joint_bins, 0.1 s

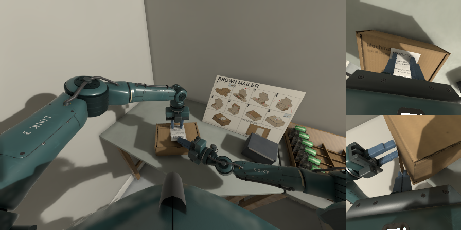R joints 39 49 -86 113 -63 -22 -148, 433 -36 96, 65 74 -17, -23 -1 -97, 0. L joints 90 1 -112 61 101 -71 62, 523 -22 93, 0 -1 -100, 5 -100 1, 35. Torso joints 428. Base. Head 0 43. Camera 111 0 561, 73 0 -68, 0 -100 0

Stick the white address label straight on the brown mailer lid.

128 128 128 128 128 128 128 0 128 128 128 128 128 128 128 80 128 128 128 128 128 128
